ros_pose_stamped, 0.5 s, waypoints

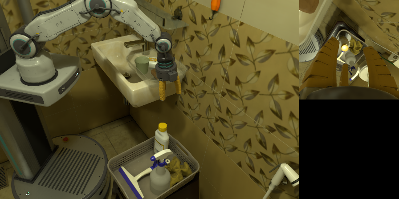R 611 111 868, 14 3 -99, 98 15 15, 67. Camera 724 -719 1507, -18 76 -63, 97 25 2
pose: {position: {x: 0.6107, y: 0.1112, z: 0.8684}, orientation: {x: 0.649, y: 0.757, z: 0.058, w: 0.046}}
gripper: {position: 0.0667}

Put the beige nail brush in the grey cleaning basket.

pose: {position: {x: 0.5657, y: 0.1659, z: 0.9330}, orientation: {x: 0.504, y: 0.860, z: 0.059, w: 0.050}}
gripper: {position: 0.0657}
